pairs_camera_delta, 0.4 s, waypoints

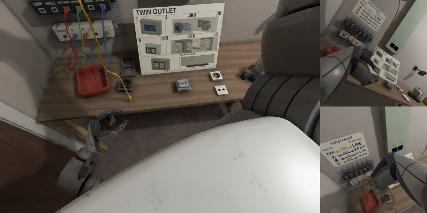R -221 -283 237, -63 3 77, 49 -76 43, 2, tips 16 37 134, 17 61 136, 7 49 68, -11 47 60. L -136 40 512, 83 -38 41, 46 88 -11, 12, tips 15 -31 134, 17 -70 135, 7 -47 80, -11 -44 71. Base. Head -31 60. Camera 1397, 0 -49 -87

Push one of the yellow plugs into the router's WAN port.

R: position x=-39 y=+14 z=+46 rotation rx=-0.1 ry=+0.2 rz=-0.1 grip=-2 thumb thumb_x=+9 thumb_y=+17 thumb_z=-6 index index_x=+3 index_y=-17 index_z=-7 middle middle_x=+0 middle_y=+0 middle_z=+0 ring ring_x=+0 ring_y=+0 ring_z=+0 | L: position x=+0 y=+0 z=+0 grip=+1 thumb thumb_x=+0 thumb_y=+0 thumb_z=+0 index index_x=+0 index_y=+0 index_z=+0 middle middle_x=+0 middle_y=+0 middle_z=+0 ring ring_x=+0 ring_y=+0 ring_z=+0
